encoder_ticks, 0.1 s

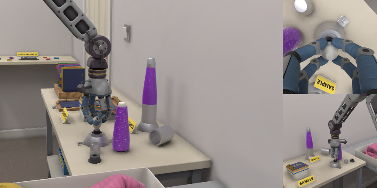R joints -1 24 114 0 42 -128, 780 8 83, 0 0 -100, -63 78 0, 6, tips 19 -11 146, 18 11 145, -18 11 146, -18 -10 146. Torso joints 386. Camera 521 -1115 439, 34 91 -22, 94 -34 4
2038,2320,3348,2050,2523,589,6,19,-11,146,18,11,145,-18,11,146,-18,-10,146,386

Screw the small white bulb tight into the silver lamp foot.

2038,2319,3349,2049,2522,926,0,18,-4,143,18,1,141,-18,0,141,-18,1,140,386
